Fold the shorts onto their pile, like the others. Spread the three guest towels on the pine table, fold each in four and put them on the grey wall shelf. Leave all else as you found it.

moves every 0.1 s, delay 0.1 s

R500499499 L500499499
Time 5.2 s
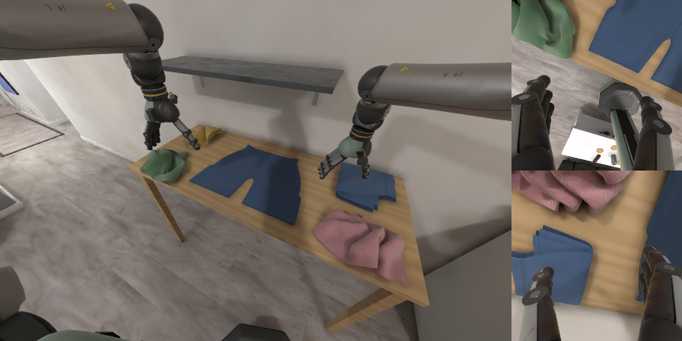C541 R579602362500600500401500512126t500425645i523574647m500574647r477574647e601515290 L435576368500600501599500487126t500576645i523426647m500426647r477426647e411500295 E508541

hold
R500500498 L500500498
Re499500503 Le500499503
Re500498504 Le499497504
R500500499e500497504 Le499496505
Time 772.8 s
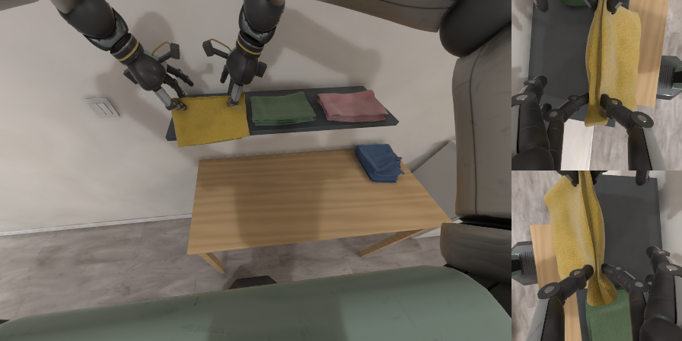C553 R482569369460590518492477597008t500487643i523578645m500512646r477584643e575510315 L448569365535590527515523404007t500511643i523422645m500486646r477422645e388510277 E494552

R500509517503502501500 L499509516503498501500
R500509517503502500500 L499509516503497500500
R499509515503503500500 L499509516503497500500t500479489
R499509514503503501500 L499509515503497500500
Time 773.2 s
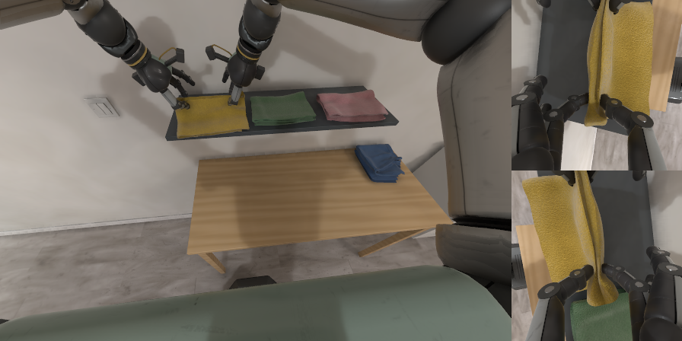C553 R481573377461589522495474596008t500487642i523578645m500513646r477584643e572513317 L447573373534589531518526405007t500511643i523422645m500486647r477422645e390512281 E494552

R500509515504503501500 L499509514503497500500
R500509515504503500500e493505503 L499509514504497500500
R500509514503504500500e492504503 L499509514504497501500
R499508513503504501500 L499508514503497501500m500537477
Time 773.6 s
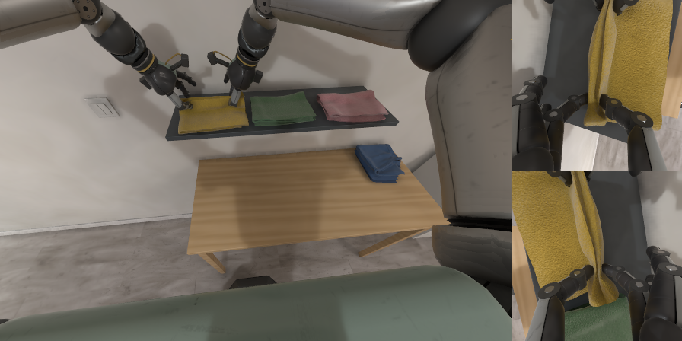C553 R480578384461588528500469595007t500487642i523578645m500513646r477584643e570516318 L447578380532587537522531407007t500510643i523422645m500486647r477422645e391515284 E494552

R500508513504503501500 L499508513504497500500
R501507513505502501500 L500507512505498500500
R500505510504502501500 L500505510504498501500
R500504507504502500500 L500503507503498501500
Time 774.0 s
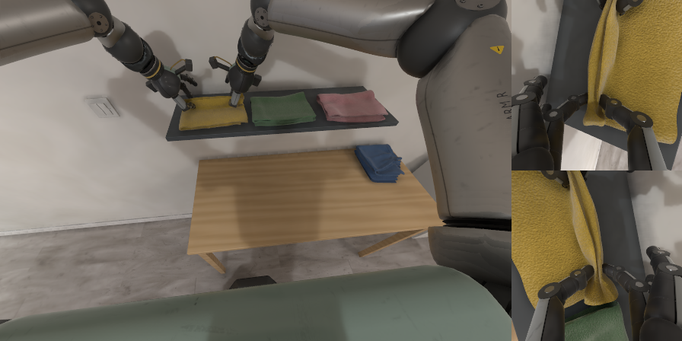C553 R480581390461586534503465594007t500488642i523578645m500513647r477584643e568518320 L446582385530586542525535410007t500510643i523422645m500486647r477422645e392518286 E494552

R501503505 L500503505503499500500
R501502503502501501500 L500502503
R501501502 L500501501501499500500
hold
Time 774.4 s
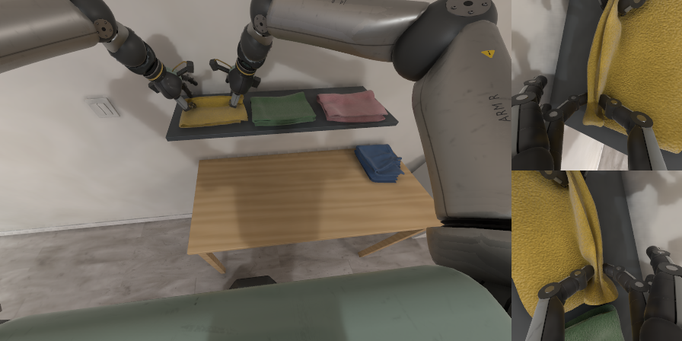C553 R479583393461584538505461592007t500488642i523578645m500513647r477584643e568520321 L446583389529584545526538411006t500510642i523422645m500485647r477422645e392520287 E494552

hold
hold
R501499499t500517492i500502499m500467480r500503498 L500498499501500500500t500483492i500498499m500534480r500498499
R502497500501501500500t500503498i500511494m500485491r500510493 L500497500t500498498i500489494m500516491r500489494
R502496500502501500500t500486503i500517490m500508499r500517488 L500496500502499501500t500515502i500484491m500493498r500483490e503496500
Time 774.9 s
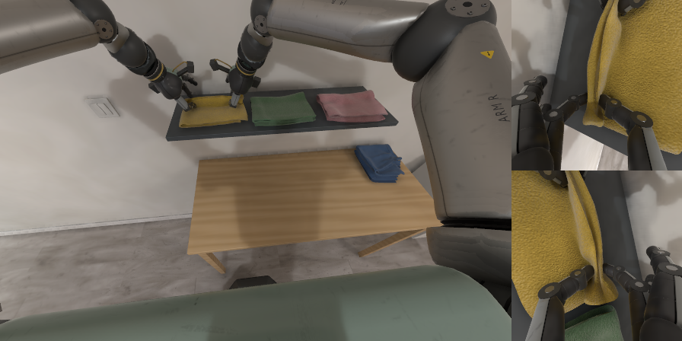C553 R479583393461584538505461592007t500488642i523578645m500513647r477584643e568520321 L445583389529584546527539412007t500510642i523422645m500485647r477422645e392520287 E494552

R502495501503501500500t500481503i500519488m500516500r500515489 L500495501502499501500t500522502i500481488m500485499r500481488
R502494501503501500500t500480503i500516489m500517500 L501494501503499500500t500522502i500484489m500484500r500484489
R501493500503501501500t500482501m500513500r500505496 L501493501503499500500t500519501i500489492m500486500
R500493500503502501500t500486501i500505496m500505500 L500493501503499501500t500515500m500495500
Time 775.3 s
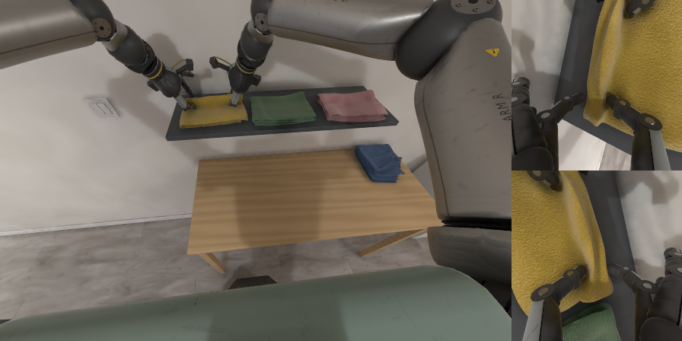C553 R480581394462583541506458591034t500474644i523597633m500526647r477595635e568519320 L445581390528583549527542413034t500526644i523403634m500474646r477402633e392518286 E494552

R501493501503502500500t500490500m500501500r500504497 L501493501503499500500m500500501
R501494501503501500500m500499500r500504496 L501494501503499500500t500507500
R501495500503500500500t500499500r500504496 L500495500503499500500t500503500m500502500
R501496500502500500500t500505500m500499500 L501496500502499500500t500498501m500501500
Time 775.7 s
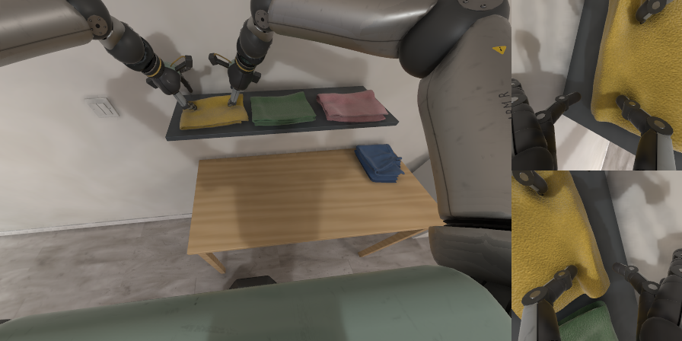C553 R480578395462581546509454588052t500461645i523602629m500531647r477599632e569518320 L445579391527581553528546416052t500539644i523397629m500469647r477397629e391518285 E494552

Rt500507500 L501497500t500493501
L501498500501500501500
R501499499t500504500 Lt500494500
L501499498
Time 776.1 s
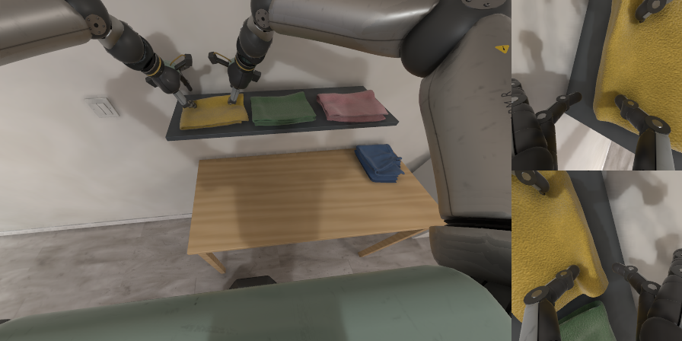C553 R480578396462580547509452588047t500466645i523602629m500530647r477602629e569518320 L445578392526580555529547417047t500535645i523397629m500470647r477397629e391518285 E494552

hold
hold
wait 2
L502499498
hold
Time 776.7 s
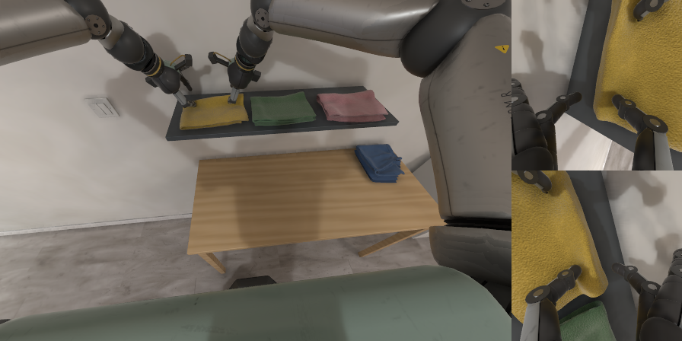C553 R480578396462580547509452588045t500468645i523602629m500530647r477602629e569518320 L445577391526580555529548417044t500532645i523397629m500470647r477397629e391518285 E494552

hold
hold
R501495498t500497500m500504500 L501495499t500503500m500497500
R501490498499500500500t500493500m500507500e497494497 L501490498499500500500t500507500m500493500
R502485496498500500500t500490500m500510500 L500485496498501499500t500510500m500490500
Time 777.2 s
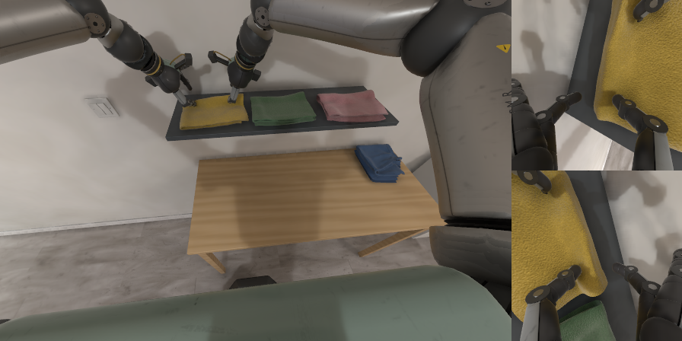C553 R480576396462580547509453588047t500467645i523602629m500532647r477602629e569518319 L445576391526580554529547417046t500533645i523397629m500469647r477397629e391518284 E494552

R503482494497499500500t500488500m500511500 L500482494497501499500t500512500m500488500
R503482492497498500500t500487500m500512500 L500481492496501500500t500512500m500488500
R504482490496498500500t500487500m500512500 L501482489496502500500t500513500m500488500
R506486486495498499500t500487500m500512500 L501485485496503500500t500513500m500488500
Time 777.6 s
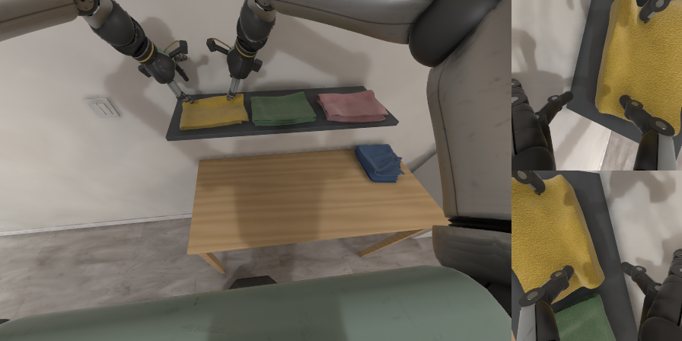C553 R480570394462582543507456589069t500456645i523602629m500543647r477602629e569514318 L445570389527582551528544415068t500543645i523397629m500457647r477397629e392514284 E494552

R506489480495497499500t500488500m500512500 L501489480495503500500t500513500m500488500
R507490474496496500500m500508500 L501492474495504500500e498492492
R509492469495496500500 L502492468495504500500
R511494466495496499500e515494494 L503493465495504500500
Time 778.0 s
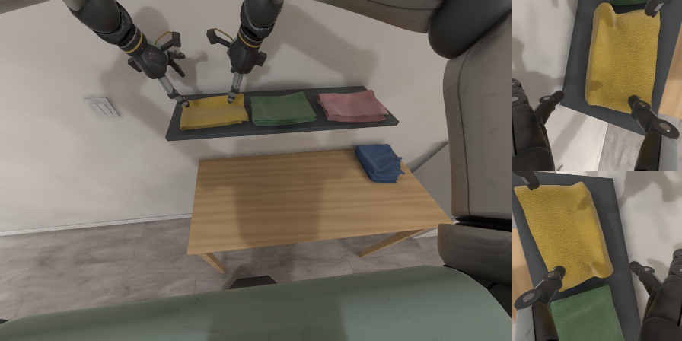C553 R483565384460585535502463593097t500442645i523602629m500557647r477602629e572511316 L445565379530585543523537410097t500558645i523397629m500443647r477397629e391511280 E494552

R511495465495496499500e515493494 L503495464495504499500
R511497466495496499500e515497495 L503497465494504499500
R511499468495496499500e515500496 L502499467494504500500
R512500469495496499500e515501496 L502500469495504500500
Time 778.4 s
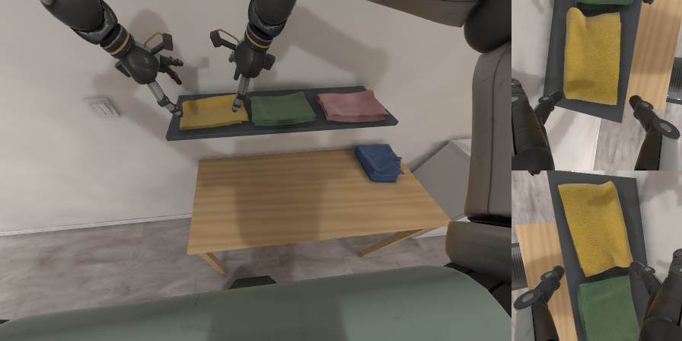C553 R488563370460588526496469595099t500441645i523602629m500558647r477602629e580508313 L446563364534588534518530406099t500559645i523397629m500442647r477397629e386509274 E494552

R514502469494496499500e516501496 L502501468495504500500
R515502469494496500500e517502495 L503502467495504500500
R515502469495496500500 L503502468495504500500
R516504470495496499500 L503503468495504500500
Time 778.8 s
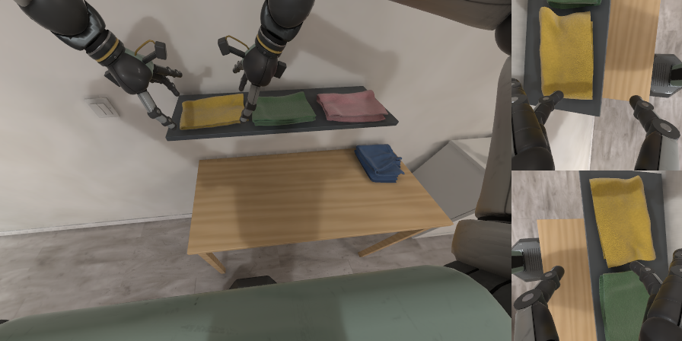C553 R494564356459590517490477597099t500441645i523602629m500558647r477602629e589508311 L447564350536590526512523404099t500559645i523397629m500442647r477397629e382510269 E494552

R516504472495496499500 L503504470495504500500
R516506473495496499500 L503506472495503500500
R517508474496497499500 L503508473495503500500e494502493
R518511475496497499500 L504511474496503500500
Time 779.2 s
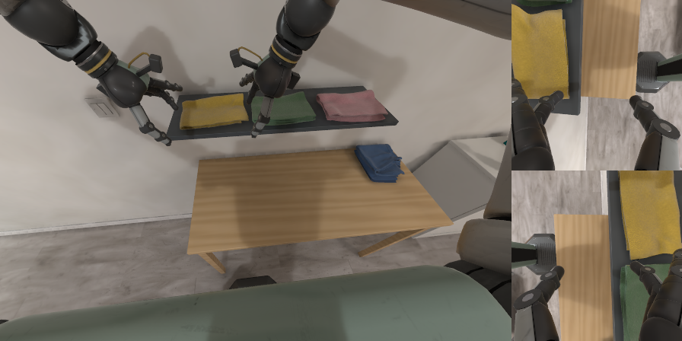C553 R501567344460591509484484597099t500441645i523602629m500558647r477602629e597511309 L448567338537591518508516402099t500559645i523397629m500442647r477397629e378512265 E494552

R519513476496497499500 L504513475496502500500
R519516477496497499500e517509494 L503516475496502500500
R519518479496497499500e517509493 L503517477496503500500
R517518481497498499500 L503517480497503500500
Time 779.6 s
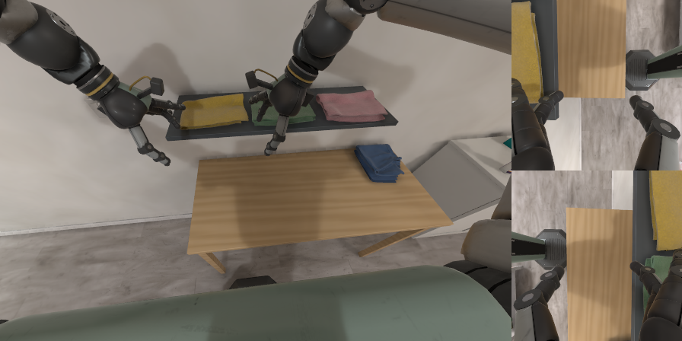C553 R508572336461592503481488597099t500441645i523602629m500558647r477602629e606515306 L449572328537592512504511401099t500559645i523397629m500442647r477397629e374515261 E494552

R515516484497498499500 L503516483497502500500
R512512488 L503512487498502500500
R509508492498499500500 L502509491498501500500
R505504496 L501504495
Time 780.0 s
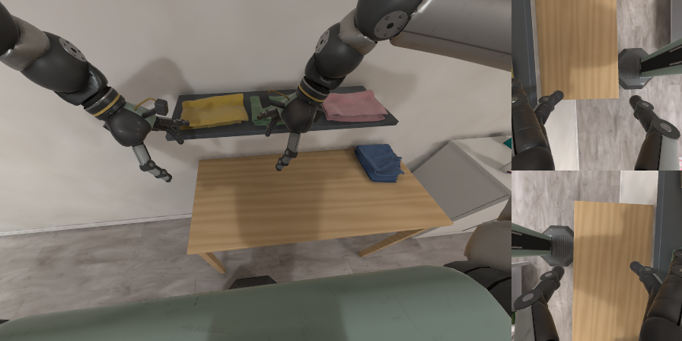C553 R514580329462593498478493597099t500441645i523602629m500558647r477602629e612519303 L450579321538592507501507400099t500559645i523397629m500442647r477397629e372518260 E494552

R501501498
hold
hold
hold
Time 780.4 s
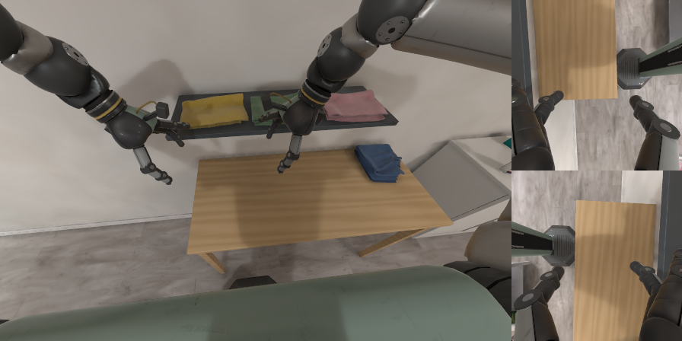C553 R515581328462592497477494597099t500441645i523602629m500558647r477602629e613520303 L451581320538592506501506400099t500559645i523397629m500442647r477397629e372519260 E494552

hold
B496500500
B483500500
B468500501
B456500502
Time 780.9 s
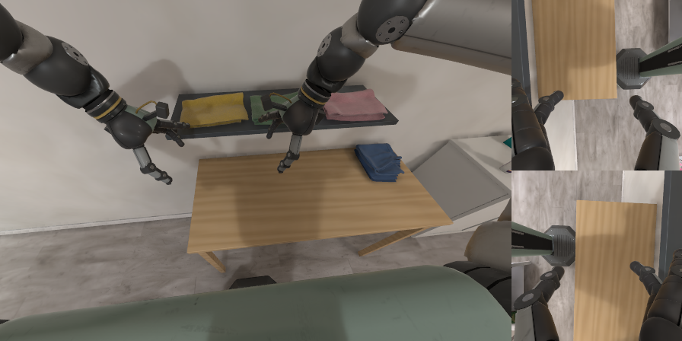C553 R515581327462592496477494597099t500441645i523602629m500558647r477602629e613520301 L451581319538592505501505400099t500559645i523397629m500442647r477397629e372518258 E494552

B453500502
B458500501
B473500500
B489500500
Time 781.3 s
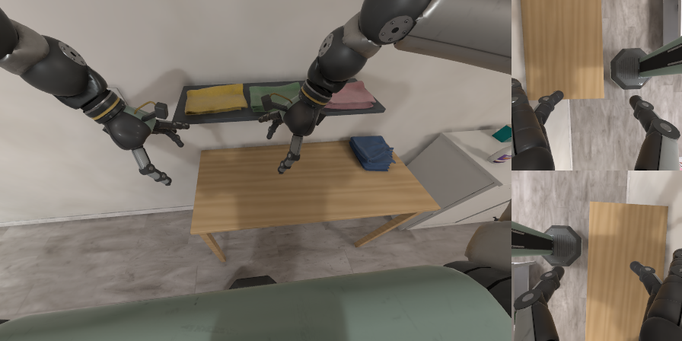C552 R515580328462592498477493597099t500441645i523602629m500558647r477602629e613520306 L451580320538592507501507400099t500559645i523397629m500442647r477397629e371519263 E494552

hold
hold
hold
hold
